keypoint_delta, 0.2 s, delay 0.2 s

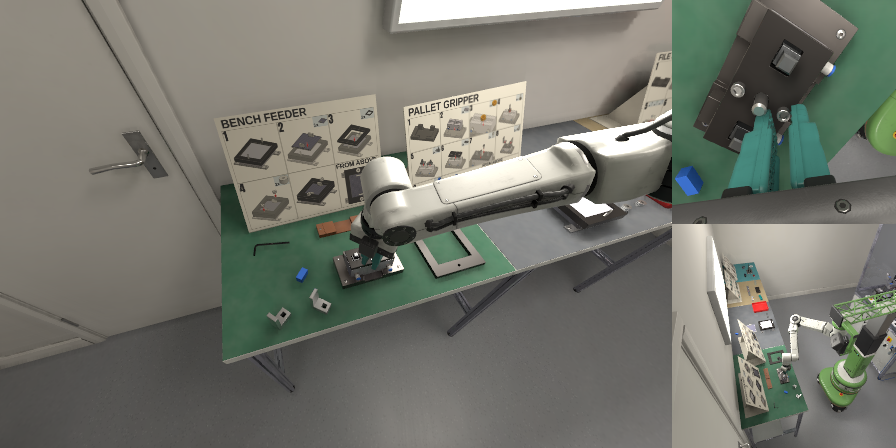R 81 497 303, 0 100 0, 85 0 -52, 14. Base. Head -22 50. Camera 569, 0 77 64, 100 0 0

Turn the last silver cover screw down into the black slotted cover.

R509500500496500468501500530 E499499
